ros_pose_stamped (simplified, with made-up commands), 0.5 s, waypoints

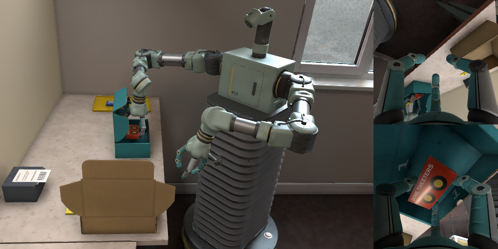R 411 -366 857, 7 -6 -100, -77 63 -9, 73, tips 0 -48 147, 38 21 146, -37 21 146. L 538 66 914, 20 -26 -94, 83 55 3, 50, tips 0 33 146, 29 -16 147, -29 -17 146. Base. Camera 1331 706 1627, -69 -57 -46, -67 74 8
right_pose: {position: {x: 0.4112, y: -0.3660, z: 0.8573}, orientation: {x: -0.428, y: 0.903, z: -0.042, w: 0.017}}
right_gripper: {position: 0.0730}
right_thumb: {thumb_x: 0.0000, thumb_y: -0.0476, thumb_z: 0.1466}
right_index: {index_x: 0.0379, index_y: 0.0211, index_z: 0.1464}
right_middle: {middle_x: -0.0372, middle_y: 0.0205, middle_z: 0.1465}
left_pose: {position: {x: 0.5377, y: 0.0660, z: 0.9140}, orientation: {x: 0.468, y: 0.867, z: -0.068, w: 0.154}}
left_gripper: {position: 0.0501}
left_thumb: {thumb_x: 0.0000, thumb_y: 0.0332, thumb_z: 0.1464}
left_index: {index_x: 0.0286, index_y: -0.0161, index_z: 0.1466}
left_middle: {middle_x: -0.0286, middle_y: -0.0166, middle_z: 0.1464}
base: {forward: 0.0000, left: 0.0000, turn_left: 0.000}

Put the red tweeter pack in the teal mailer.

right_pose: {position: {x: 0.4113, y: -0.3662, z: 0.8027}, orientation: {x: -0.427, y: 0.903, z: -0.044, w: 0.019}}
right_gripper: {position: 0.0582}
right_thumb: {thumb_x: 0.0000, thumb_y: -0.0329, thumb_z: 0.1443}
right_index: {index_x: 0.0279, index_y: 0.0092, index_z: 0.1435}
right_middle: {middle_x: -0.0293, middle_y: 0.0110, middle_z: 0.1444}
left_pose: {position: {x: 0.5370, y: 0.0663, z: 0.9144}, orientation: {x: 0.464, y: 0.869, z: -0.068, w: 0.156}}
left_gripper: {position: 0.0515}
left_thumb: {thumb_x: 0.0000, thumb_y: 0.0333, thumb_z: 0.1463}
left_index: {index_x: 0.0285, index_y: -0.0165, index_z: 0.1468}
left_middle: {middle_x: -0.0281, middle_y: -0.0161, middle_z: 0.1468}
